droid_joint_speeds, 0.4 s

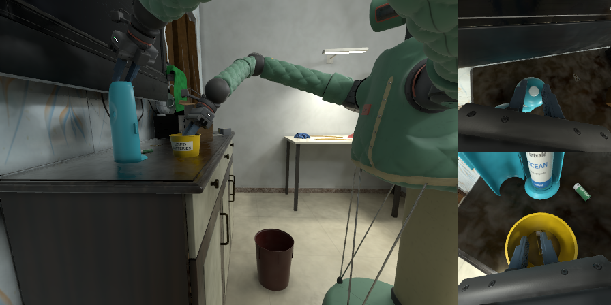R joints 114 19 -117 105 72 -43 -118, 810 132 1001, 50 36 -79, 59 -81 1, 23. L joints 106 44 -92 92 82 -59 -151, 964 192 1191, 63 -28 -72, -41 -91 0, 28. Torso joints 604. Base. Camera 598 786 1077, 9 -98 -17, -100 -9 -2

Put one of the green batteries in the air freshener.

[0.03, 0.02, 0.03, 0.00, 0.08, -0.01, -0.05, 0.79, 0.00, 0.00, 0.00, 0.00, 0.00, 0.00, 0.00, 0.74, 0.000, 0.000, 0.000, 0.000]
